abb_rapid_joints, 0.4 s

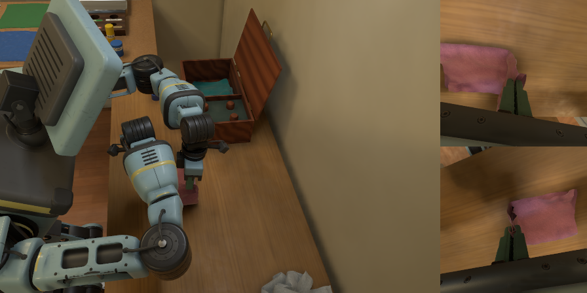R joints 128 11 -82 114 -86 100 -72, 386 7 127, 8 -4 -100, 9 100 -4, 3. L joints 129 13 -85 88 102 -92 -110, 494 -12 130, -10 -11 -99, -10 -99 12, 2. Torso joints 310. Base. Camera 413 -596 959, 18 64 -74, 98 -19 7
T_ROB_R: MoveAbsJ [128.3,11.2,-82.0,113.6,-85.8,99.6,-72.1], vmax, fine, tool0;
T_ROB_R: g_MoveTo 2.9;
T_ROB_L: MoveAbsJ [128.8,13.1,-84.8,87.9,102.5,-92.0,-110.1], vmax, fine, tool0;
T_ROB_L: g_MoveTo 2.0;
Set_torso [310.2];
Set_base [0.0,0.0,0.0];

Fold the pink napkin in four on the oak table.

T_ROB_R: MoveAbsJ [131.2,2.7,-86.4,104.7,-84.9,97.4,-73.2], vmax, fine, tool0;
T_ROB_R: g_MoveTo 3.1;
T_ROB_L: MoveAbsJ [126.9,20.8,-84.2,93.1,102.2,-90.4,-112.8], vmax, fine, tool0;
T_ROB_L: g_MoveTo 3.0;
Set_base [-0.2,0.0,0.0];
